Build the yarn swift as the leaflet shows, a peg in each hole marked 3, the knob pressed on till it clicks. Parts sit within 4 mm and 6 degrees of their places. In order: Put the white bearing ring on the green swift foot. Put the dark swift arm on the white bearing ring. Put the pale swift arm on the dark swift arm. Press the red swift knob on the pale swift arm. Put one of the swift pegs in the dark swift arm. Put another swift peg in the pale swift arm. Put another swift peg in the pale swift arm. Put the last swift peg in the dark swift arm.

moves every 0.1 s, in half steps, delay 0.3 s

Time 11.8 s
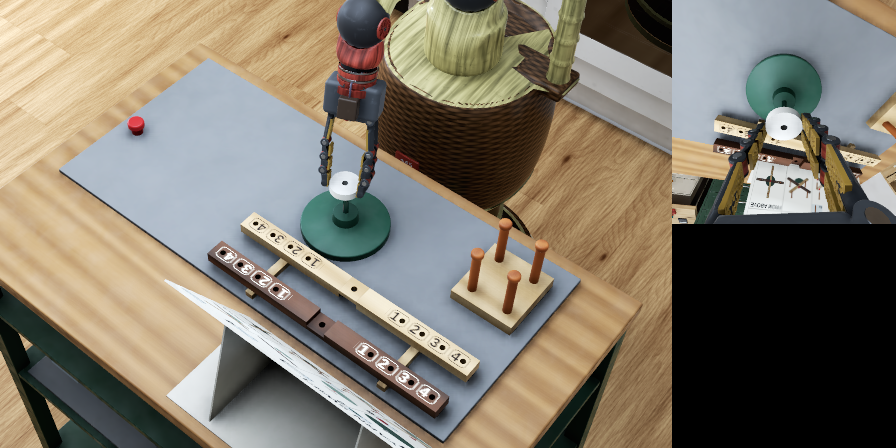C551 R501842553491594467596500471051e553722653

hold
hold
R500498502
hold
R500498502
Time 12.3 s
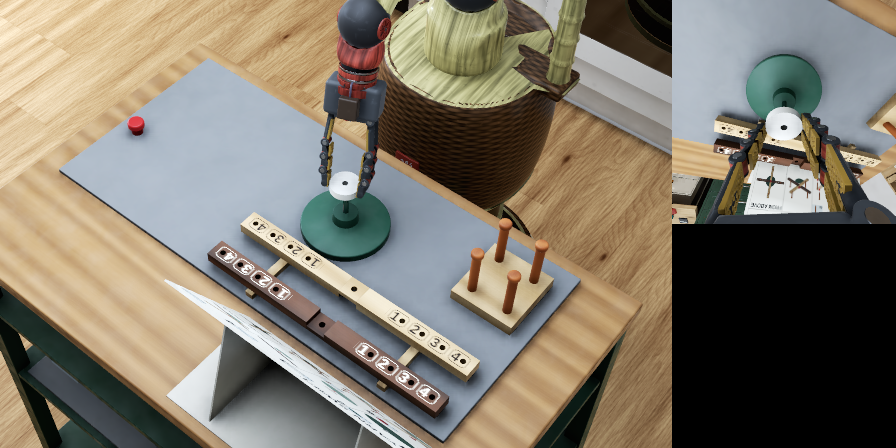C551 R501841553490594467596500471051e553722653

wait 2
R502500502
R504502501
R504506501
R502508502
R499508504
R499508504
R500508502
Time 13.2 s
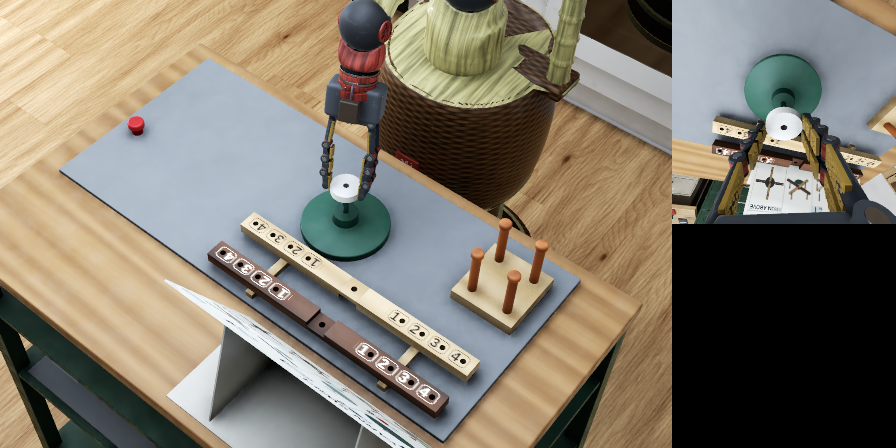C551 R501843552490594467596500471051e553723652

R500510502
R500508502
R499508504
R499508504
R499508504
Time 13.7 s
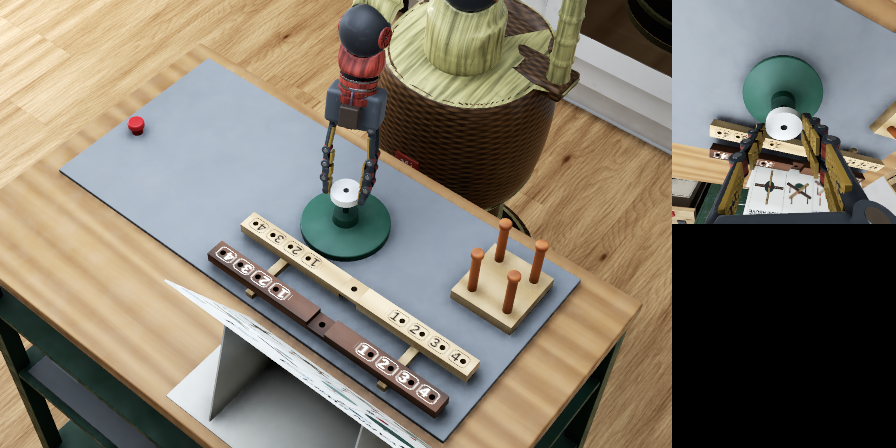C551 R501846552490594467596500471051e552723651

R500508502
R500508502
R502510502
R501510504
R499510504
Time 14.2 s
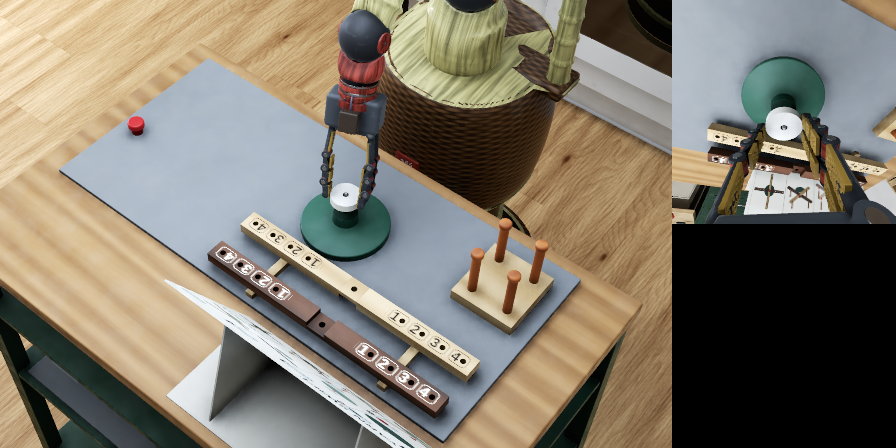C551 R501849553490594467596500471051e551724650

R499508504
R500508502
R500508502
R500508502
R500508502
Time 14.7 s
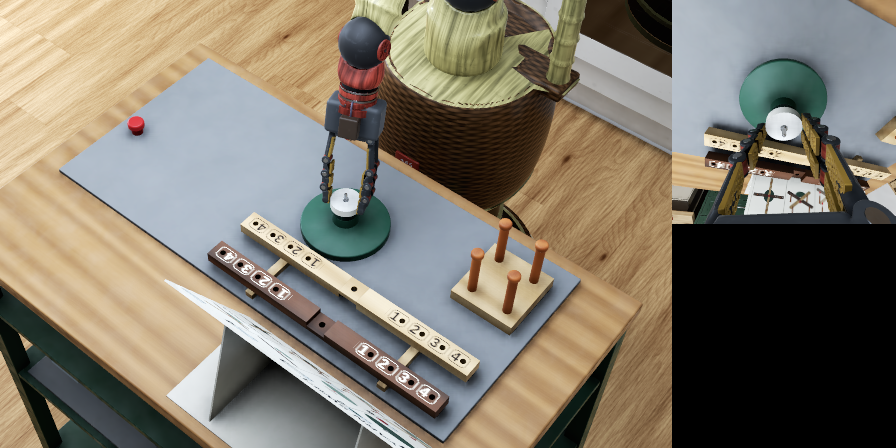C551 R501852553490594467596500471051e550725648

R499508504
R499508504
R499508504
hold
hold
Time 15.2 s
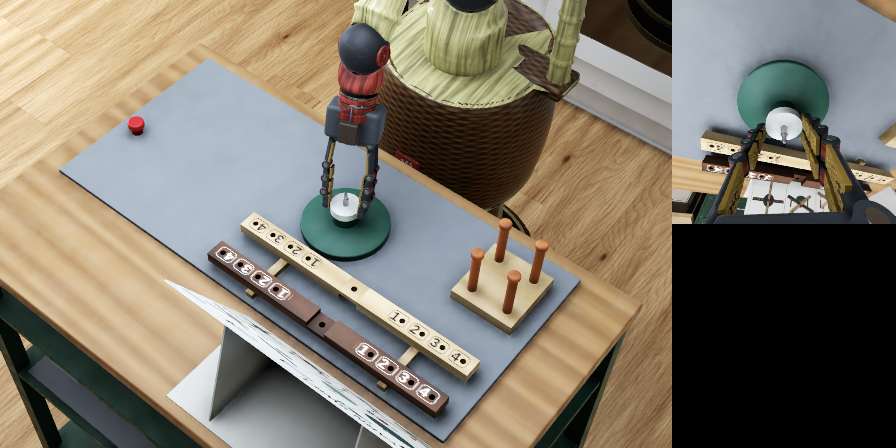C551 R501855553490594467596500471051e550725647

R502500502500500500513
hold
hold
hold
hold
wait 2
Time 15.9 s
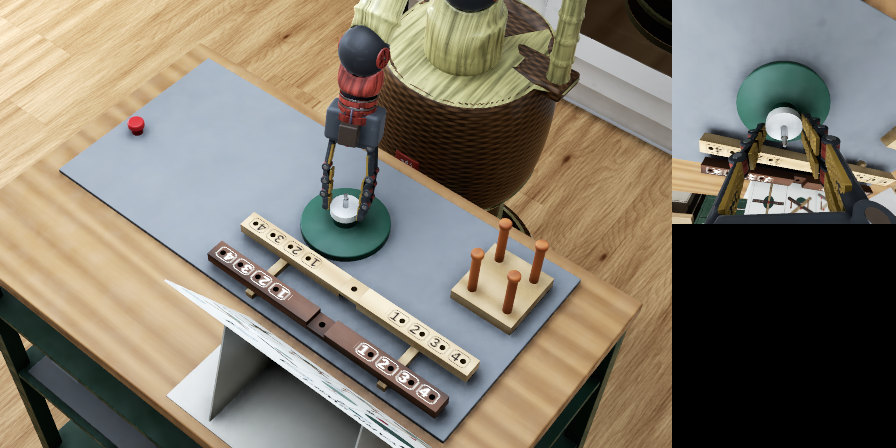C551 R501856553490594467596500471051e549726646

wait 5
R500496502
R500494502
hold
hold
hold
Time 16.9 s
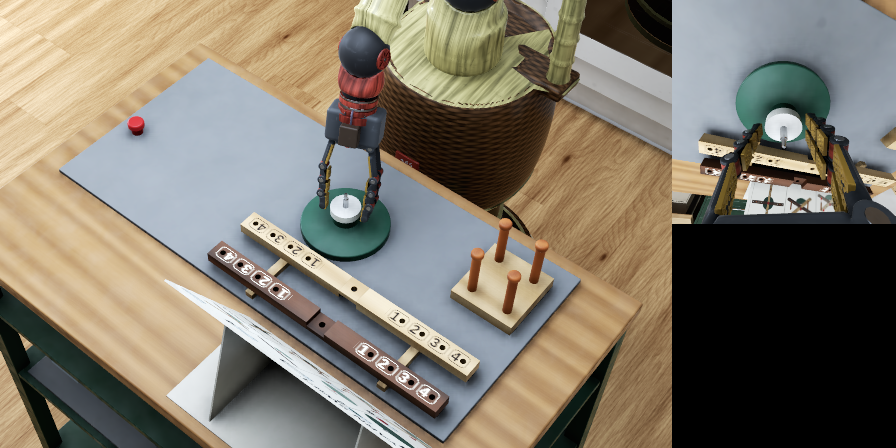C551 R501856553490594467596500471064e549726646

R500470502
R498446498500498500500
R491432482496488499500
R486444467494476499500
R480462455492466498500
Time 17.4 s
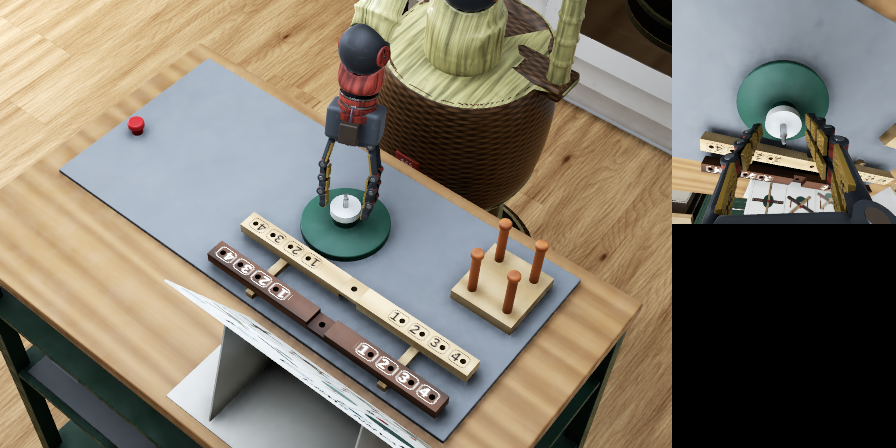C551 R501853552491594467596500471064e550725647

R479478451492460498486
R479490451492460498500
R481496452490460498500
R481502452490460498500
R481504452490460498500
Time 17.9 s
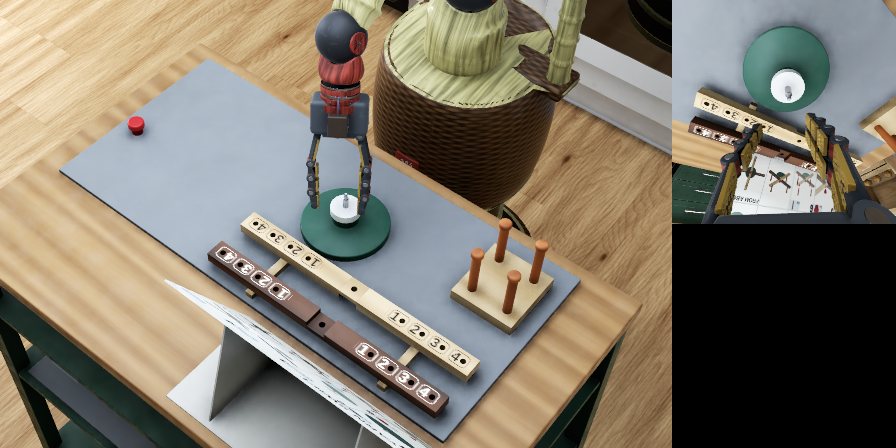C551 R497843542501592462600498496064e547725645

R481508452490460498500
R480510453490460498500
R480512453489460496500
R480510453488460498500
R480514455490460498500
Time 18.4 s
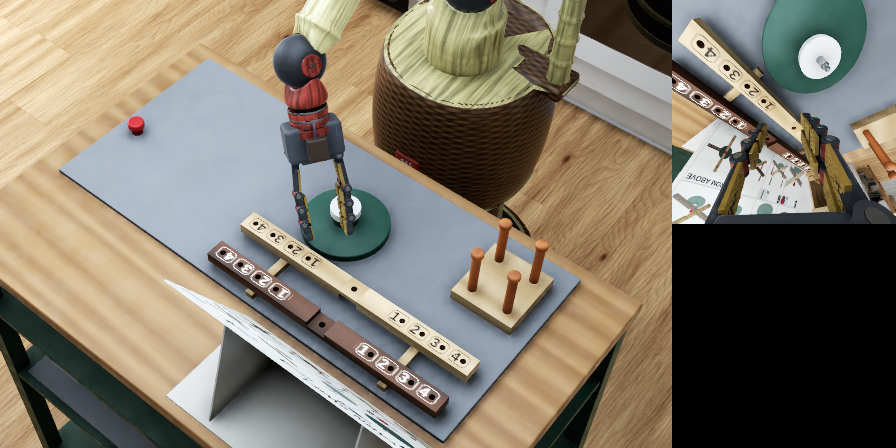C551 R493845529517589458595496530050e537731633

R482514456490460498500
R482516454490460498500
R482516454490462498500
R479520449492468498500
R479522449492476498500
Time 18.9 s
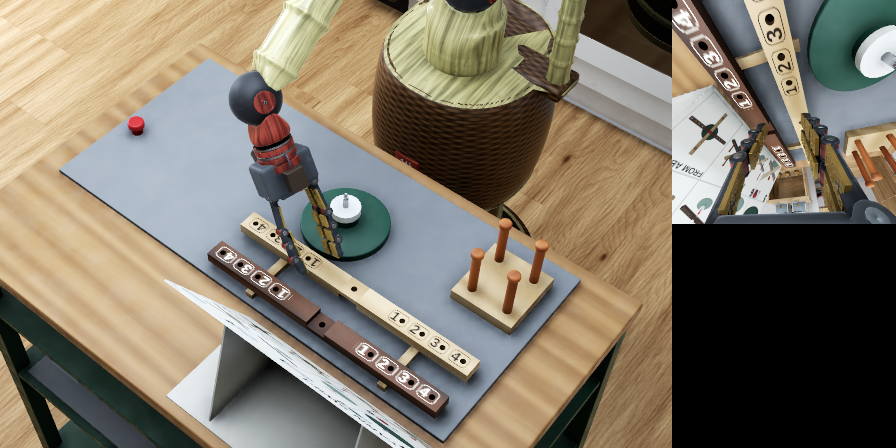C551 R488849517534586461578497562050e524741619

R482518456
R488512469498496500500
R493502484
hold
hold
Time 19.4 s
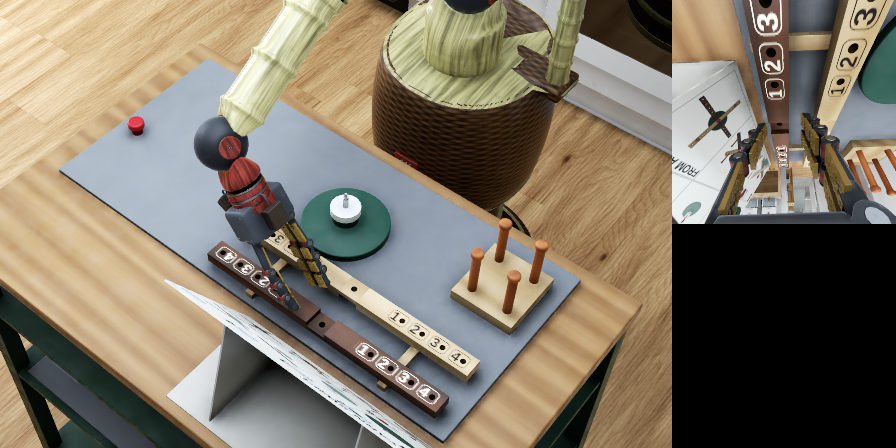C551 R483855505543583465563500578050e514754606

hold
R500498502
R502510500498500500500
R504530499
R506542499498502498500
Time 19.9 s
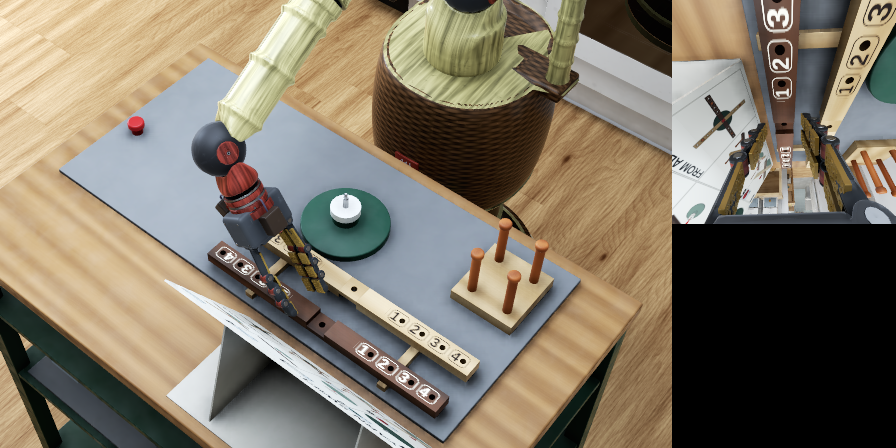C551 R482855503543583465563500577050e513756604

R504542499
R502528502
hold
hold
hold
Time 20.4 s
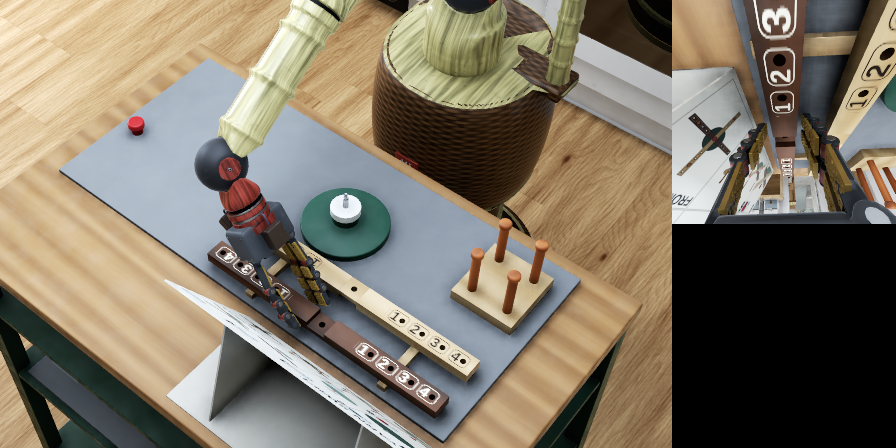C551 R483864502544583464564500577050e511759602

R502496502500500500476
hold
hold
hold
R499496504
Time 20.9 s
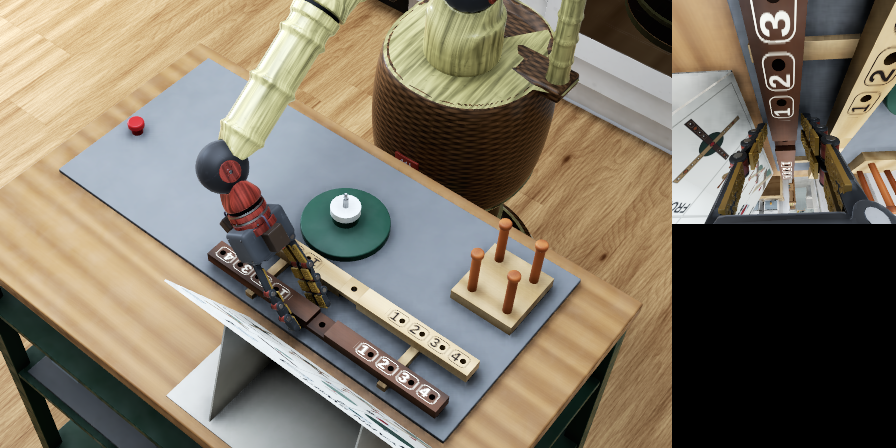C551 R483864502544583464564500577050e511760602

hold
hold
hold
hold
hold
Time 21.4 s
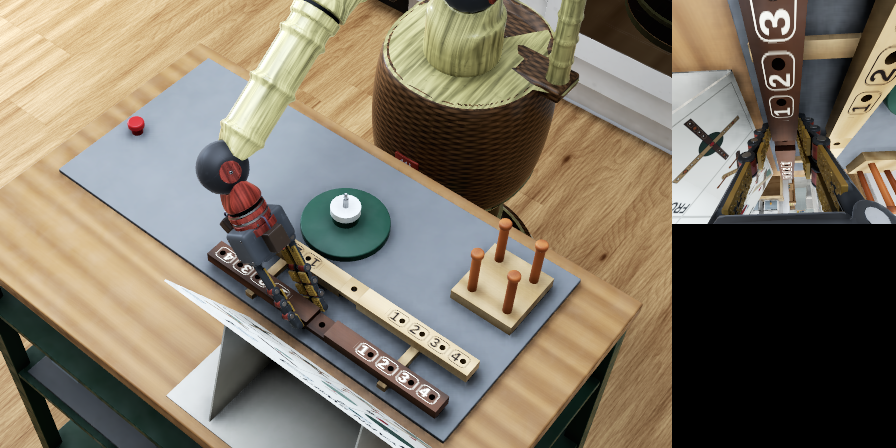C551 R484864502544583464564500577036e511760602

R499470504
R501444506
R503420519
R509420540500502500500
R513428570498508500500
R517442593498510500500
R520462610500512498500
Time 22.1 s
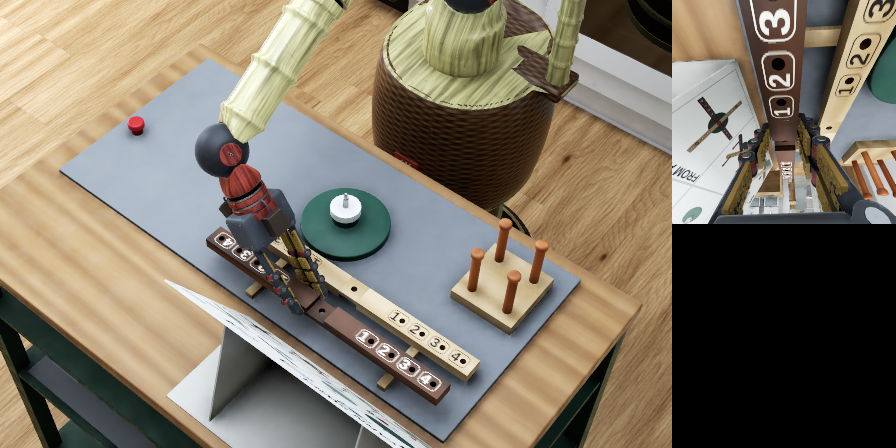C551 R484854504543583464564500577036e513755604

R521474614502512498500
R521486616502512498500
R520490618502512500500
R521492614502510498500
R520492608500510498500
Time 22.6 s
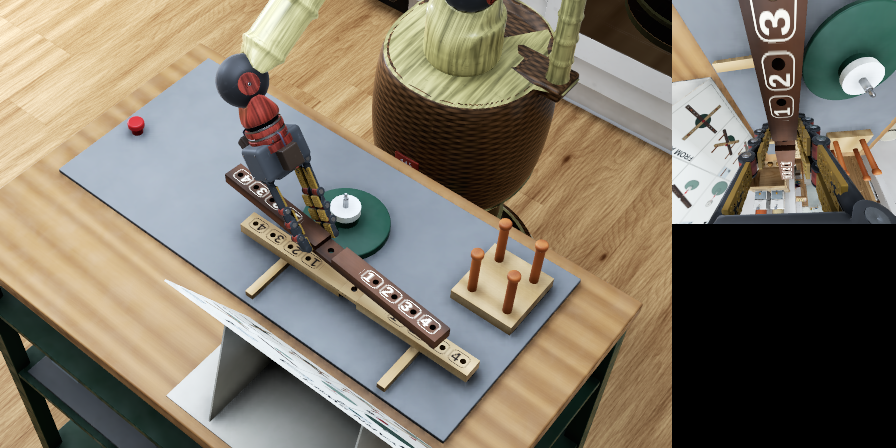C551 R488844528539582459572501569036e523739624

R517494593
R512494576502504500500
R510498555
R507500538
R502502521
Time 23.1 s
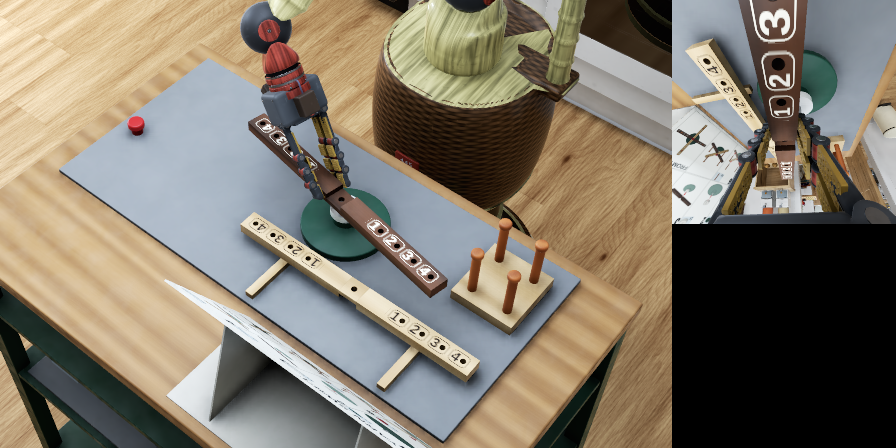C551 R493843554535582455578501563036e535731643

hold
R500496502
hold
R502494502498500500500
hold
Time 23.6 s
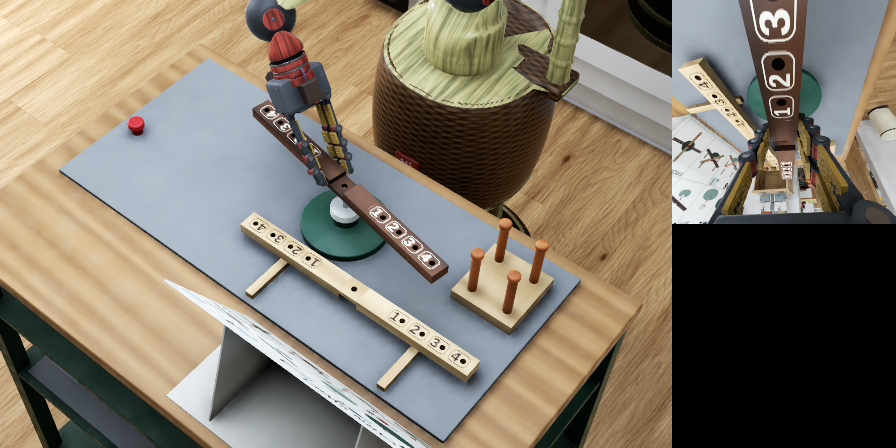C551 R494843560535583456578500563036e538730647

hold
R502498502498500498500
R502502500499500496500
R502504498
R502506498
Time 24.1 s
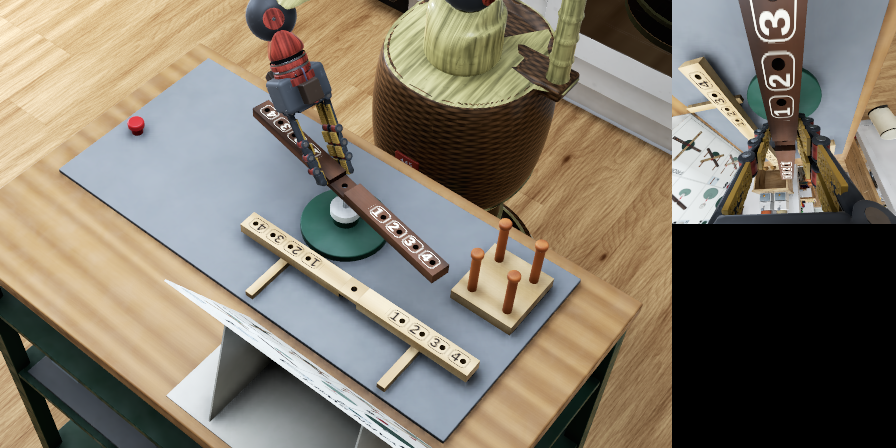C551 R494843560535583456578501563036e538730647

R502508502
R501508504
R501508504
R500508502
R500508502
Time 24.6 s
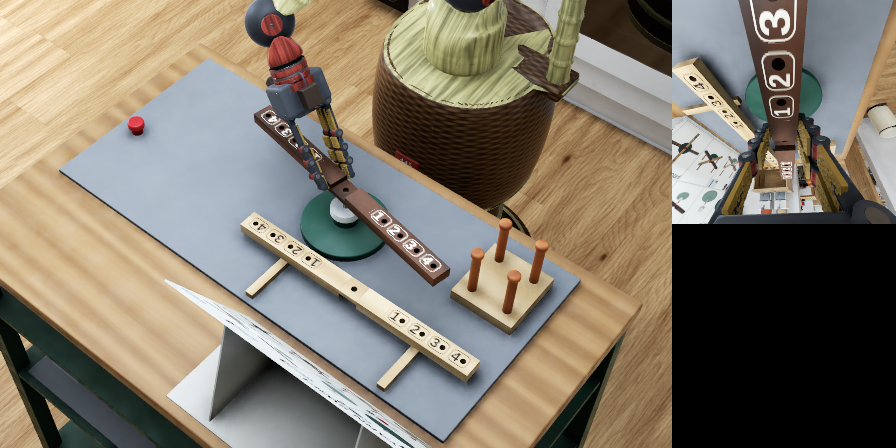C551 R495846560536582456578499563036e537730646

R500506502
R502506502
R502508502
R500496502
hold
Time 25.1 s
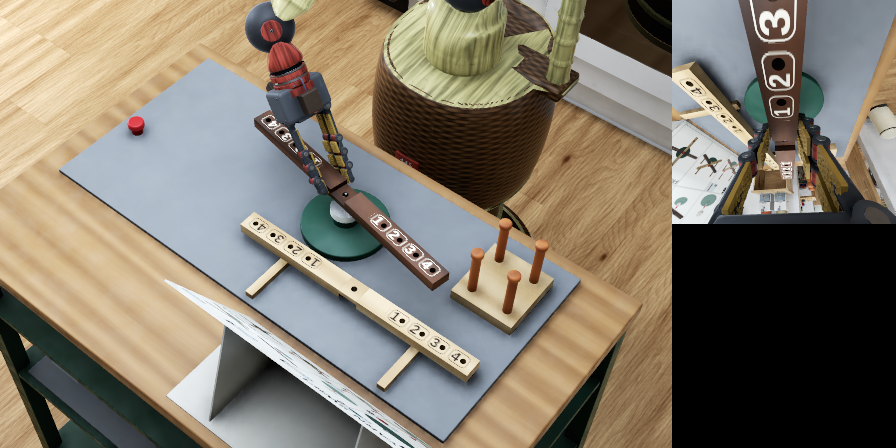C551 R495849560536582456578500563036e536731645

hold
R502496502
hold
hold
hold
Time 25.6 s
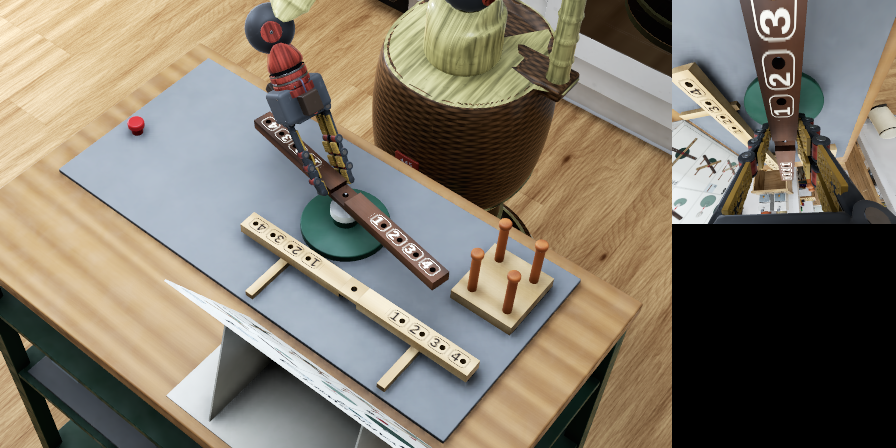C551 R495849560536582456578499563036e536732645

R502498502500500500500
R502504502
R502508502502500500500
R500496502500500500500
hold
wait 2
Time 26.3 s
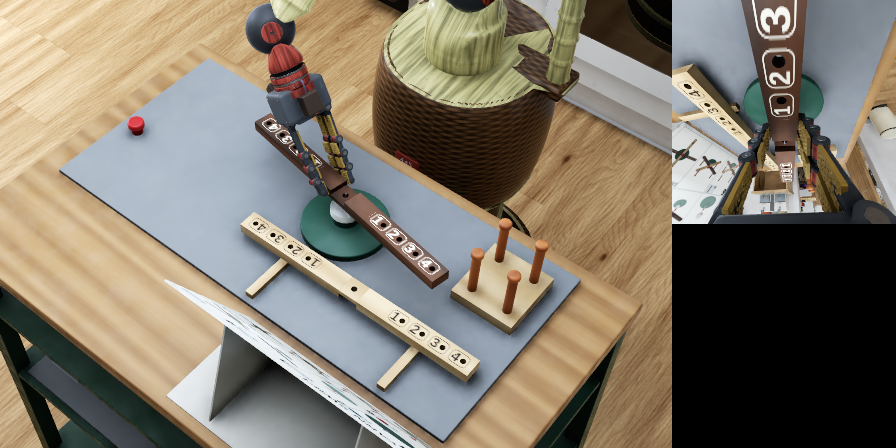C551 R495850560536582456578499563036e535732645

hold
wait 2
R502492502500500500500
R502490500502500502500
hold
R499496504
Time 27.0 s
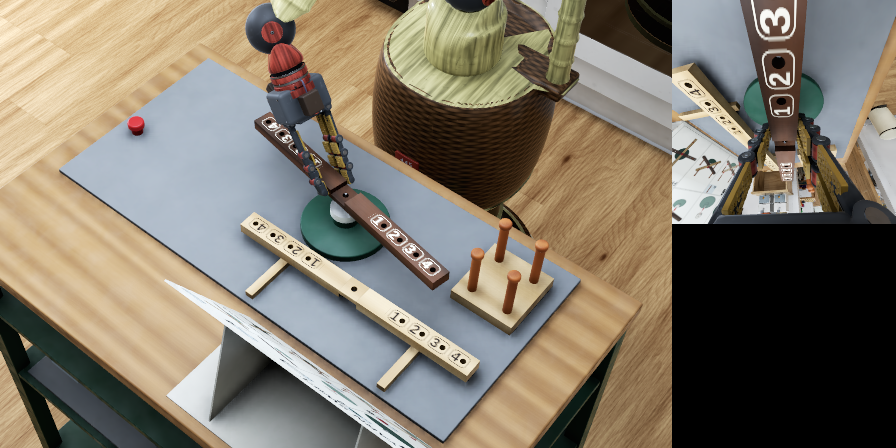C551 R495849560536582456578499563036e536732645

R499500506
R499502506
hold
R502498502
hold
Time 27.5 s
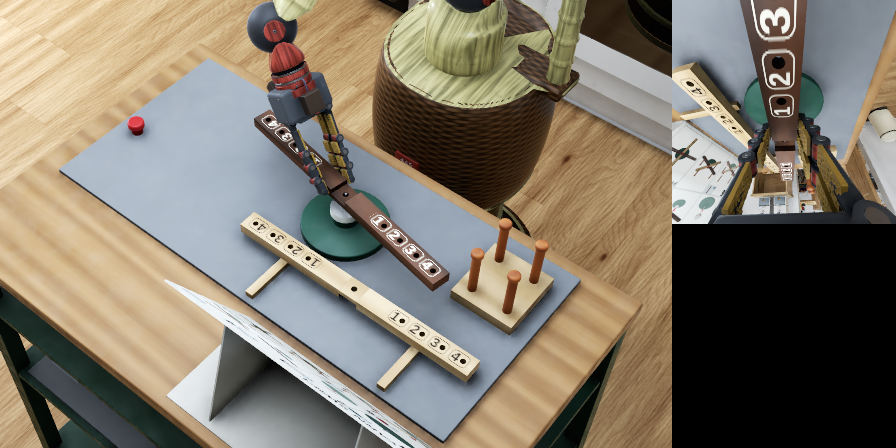C551 R495849560535583457578500563036e536731645

R504496501
hold
R504496501
R502496498
hold
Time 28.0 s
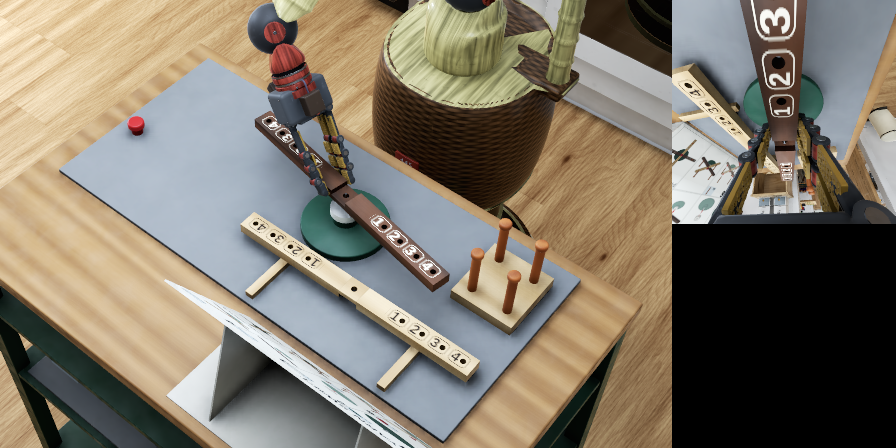C551 R495849560535583457578500563036e536731645

R500496498
hold
R498498498
hold
R500498500
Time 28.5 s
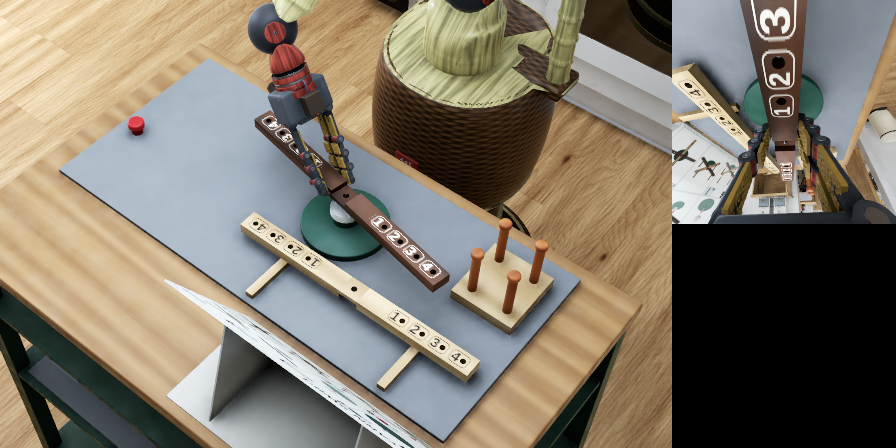C551 R495849560535583458578500563036e536731645

R500498502
hold
R499498504
hold
hold
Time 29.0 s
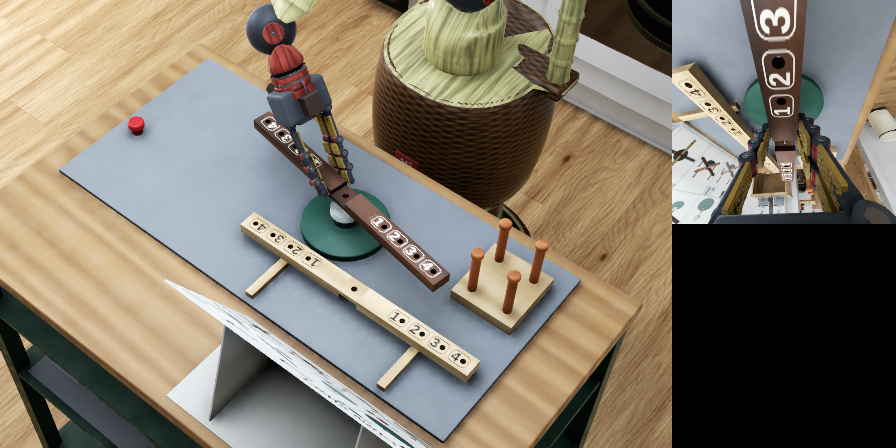C551 R495849560535583457577499563036e536731644

hold
R502498502
R502502502
R500506502500502500500
R500508502
R500508502
R500508502500500502500
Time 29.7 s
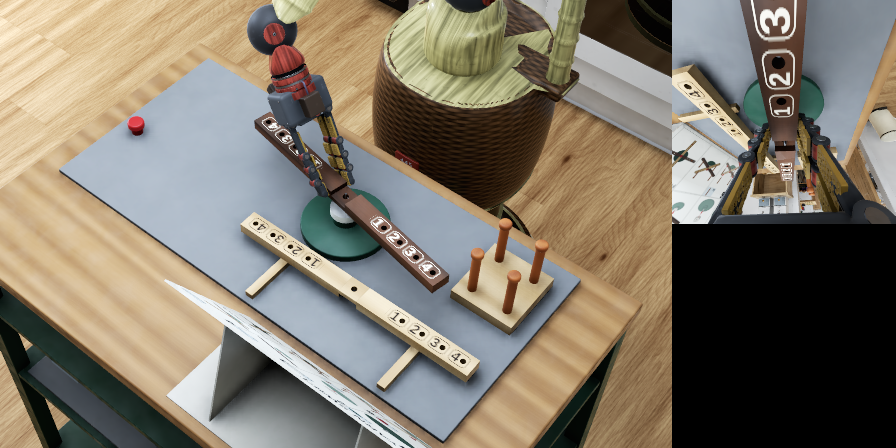C551 R495850560535583457578500563036e536732645

R499508504
R499506504
hold
hold
R500498502500500500512
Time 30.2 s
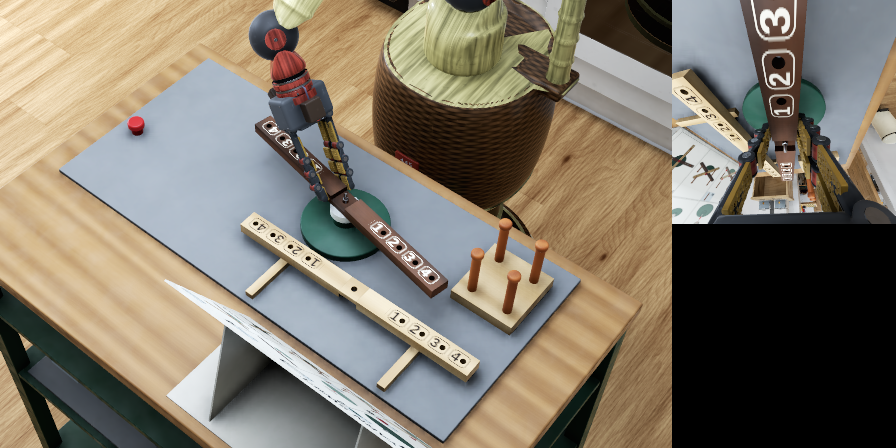C551 R495853560534584457578500563036e535732644

hold
hold
hold
hold
hold
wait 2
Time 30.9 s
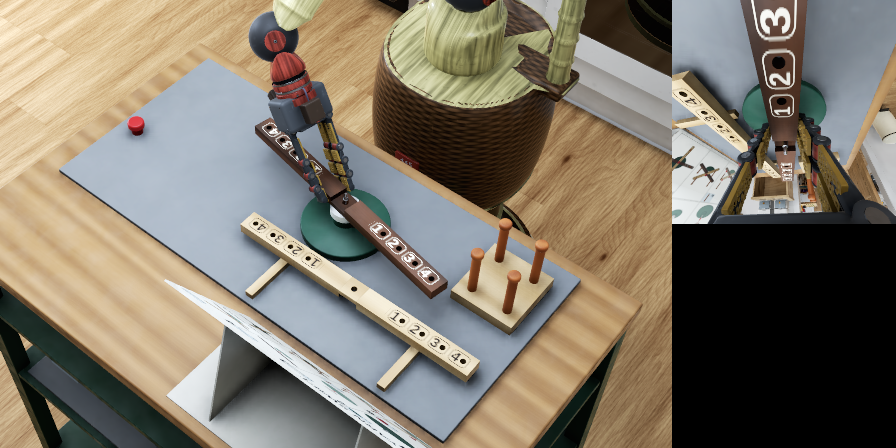C551 R495854560534584457578500563039e535733644

hold
hold
R502472502
R500448500
R497434485
R492444466500496500500
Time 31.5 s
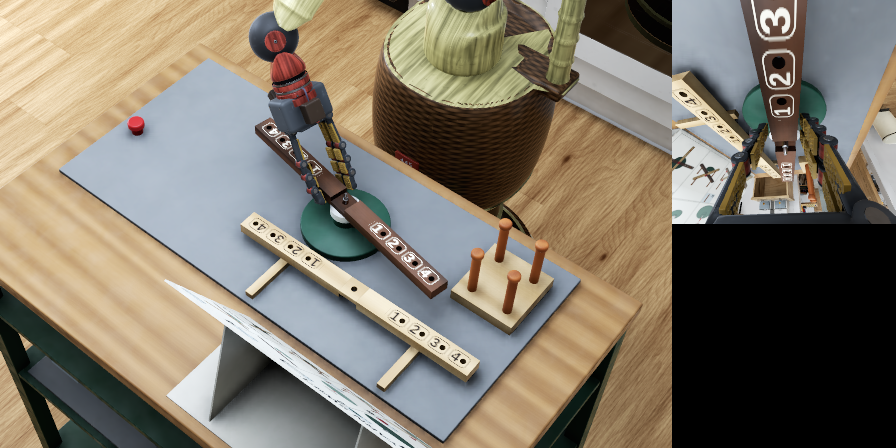C551 R495854560534584457578500563048e535733644

R482458435500490500500
R475472410498486498503
R473490395498484498500
R480504392498482500500
R494524403498482500500
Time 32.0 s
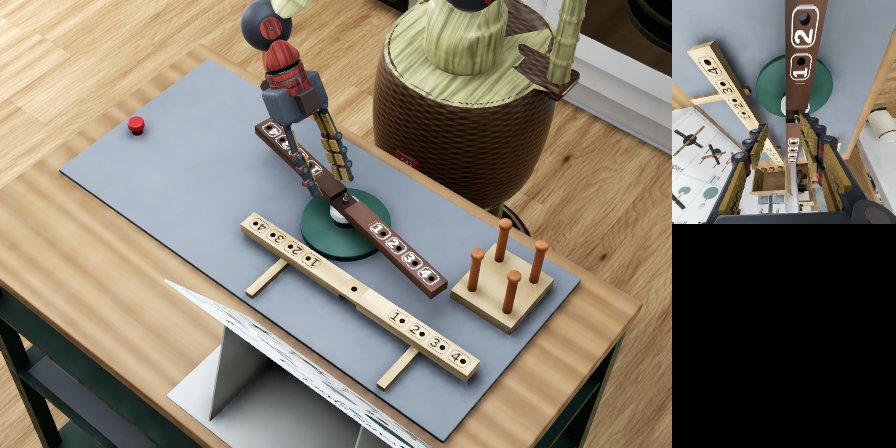C551 R492841551536584459575500566048e535730642

R508538416496486499500
R518548438496490499500
R523548455496494499500
R521540476
R517530487
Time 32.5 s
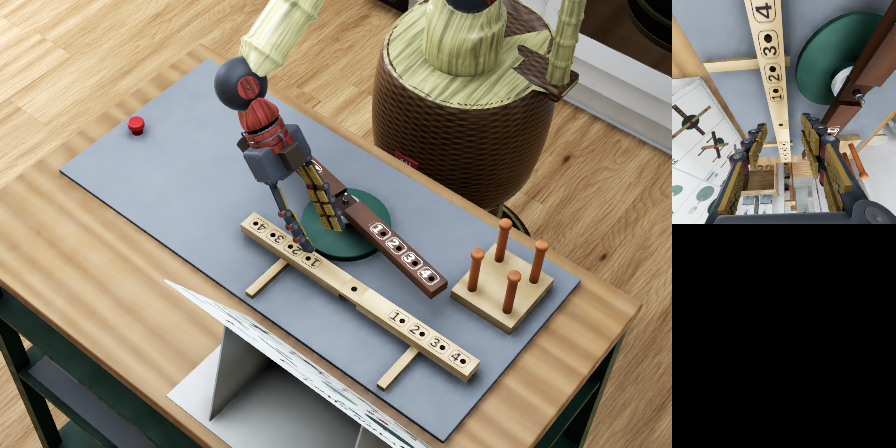C551 R490847526542583465565499576051e523740623

R509514496
hold
hold
hold
R504518503
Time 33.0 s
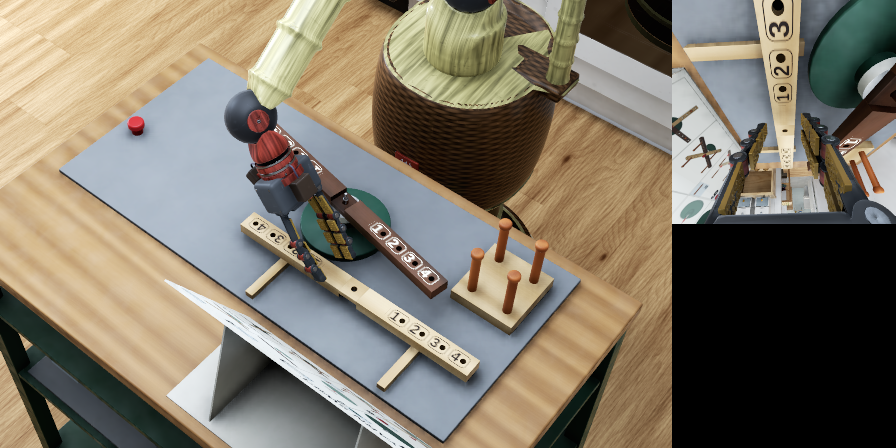C551 R494855520543583465564500577051e521745616

R506540501
R506548501500498500500
R502536500
R502516502
R501504504
hold
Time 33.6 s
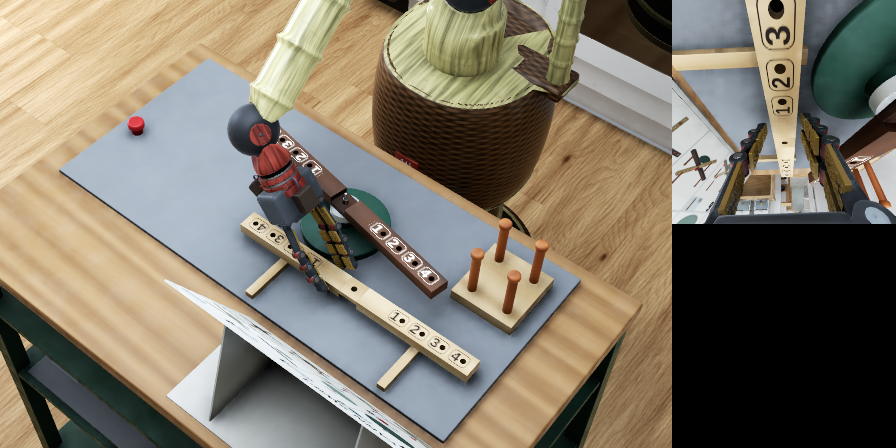C551 R495862520544583465563500578051e520748614

R499496504500500500475
hold
hold
hold
hold
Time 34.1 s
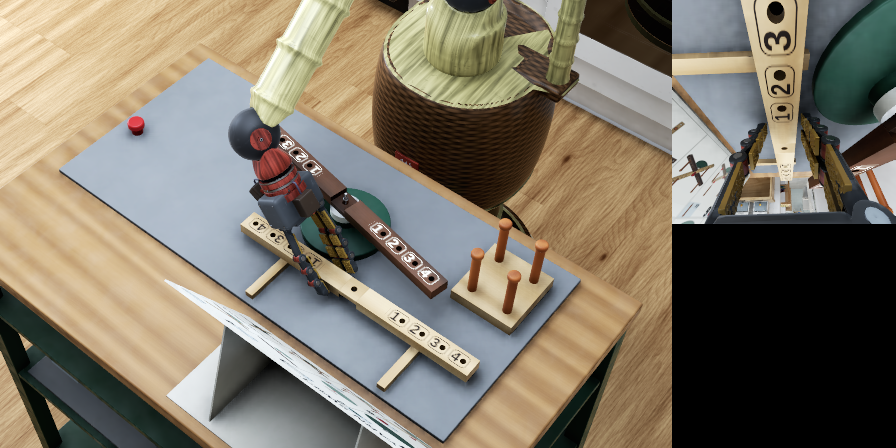C551 R495864520544583465563500578051e519749614

hold
hold
hold
hold
hold
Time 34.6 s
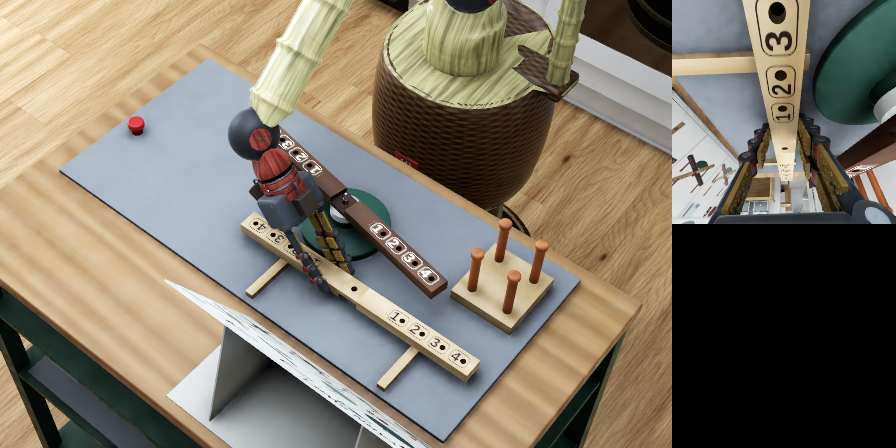C551 R495864520544583465563500578036e519749614

R502470502
R501444504498502500500
R504420511498512502500
R508422522498524500500
R511436527500534498500
R509456526500536498500
R508470524500538498500
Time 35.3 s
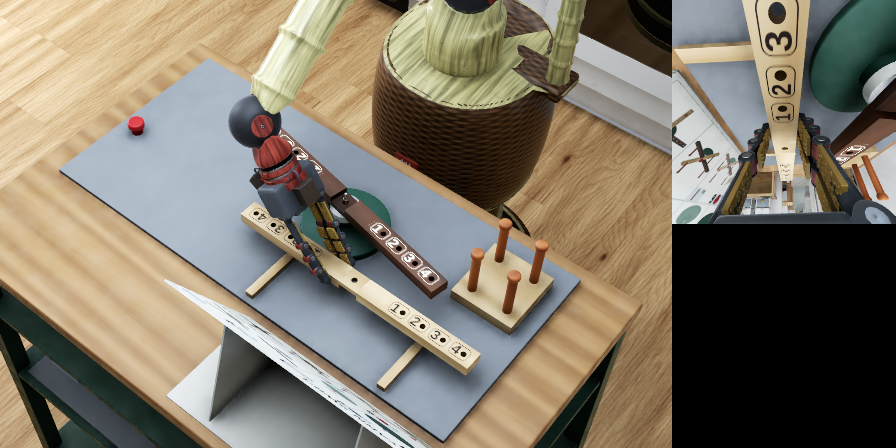C551 R495856520542583463566500576035e522744617

R510472524500538498500
R511474527500538498500
R512474531500538500500
R512476531498538500500
R512476531498540500500
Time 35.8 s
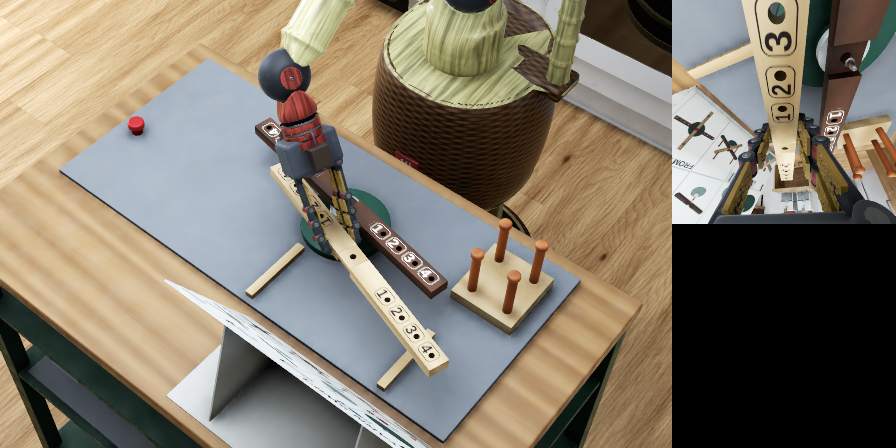C551 R497846526528583452586500550035e534734631

R512480533500540498500
R512482533500538498500
R512482533500538498500
R514484533500538500500
R514484533500540500500
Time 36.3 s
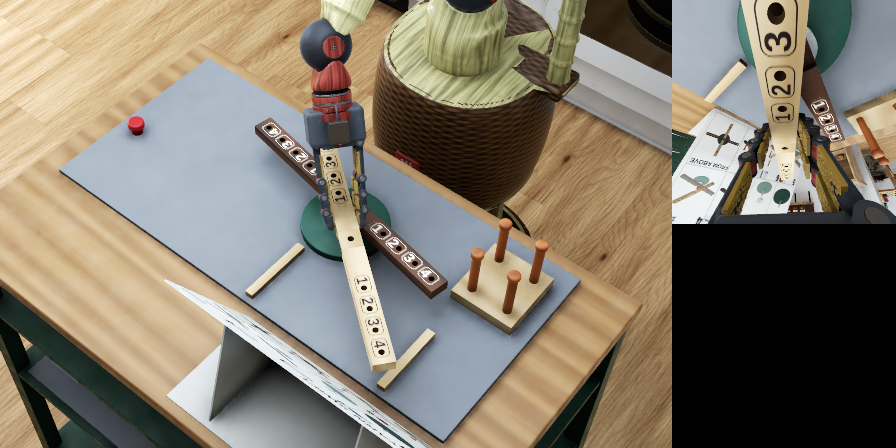C551 R501841533509583445599500517035e546728644

R514486533500540500500
R512486533500538498500
R512488533500536498500
R513490529500532498500
R513492527498530500500
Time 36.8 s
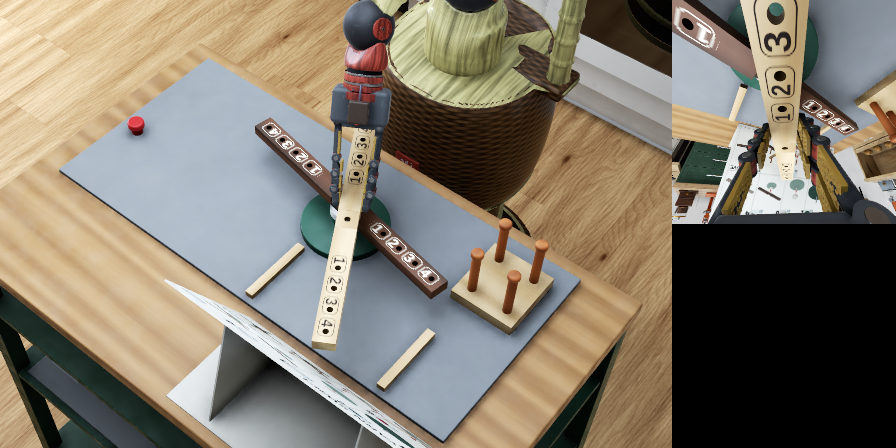C551 R504838541489583445598500481035e554722654

R512492525500528500500
R513492527500530500500
R512492531500534500500
R514496535498538500500
R515498538498540500500
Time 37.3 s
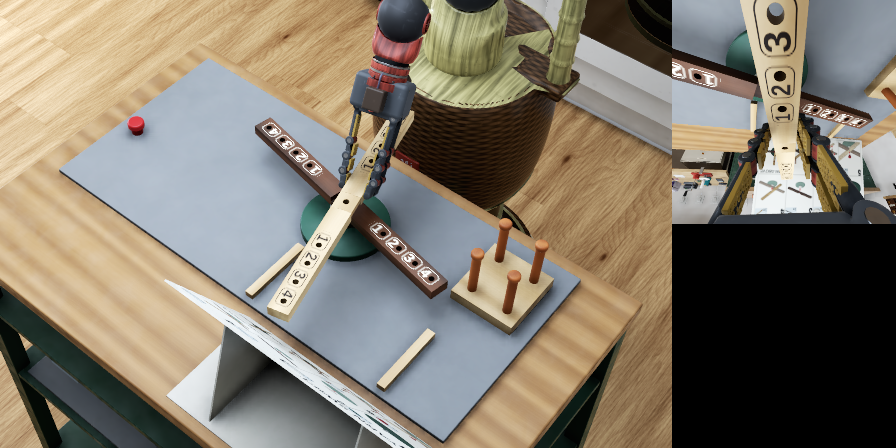C551 R507837548475583450589500454035e558717660

R517510540498536500500
R517522540498530500500
R512532533500518498500
R506532520500508498500
R503524507
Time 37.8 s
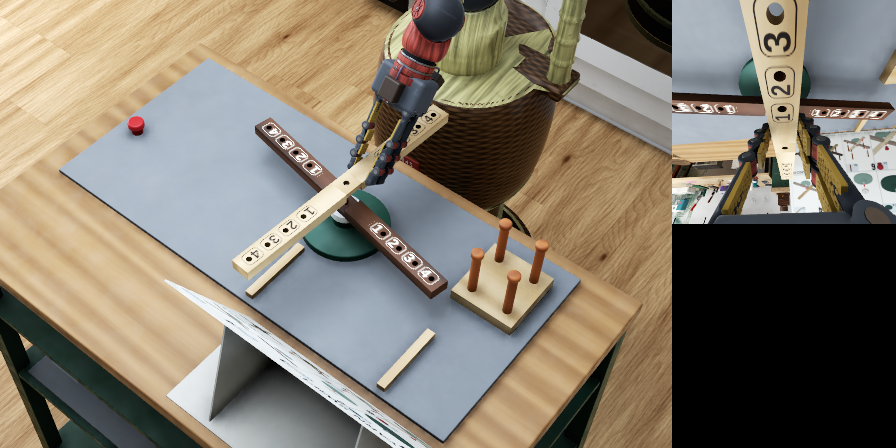C551 R510837556460583461570500429035e561721667

hold
hold
R501494506498500502500
hold
R499496504
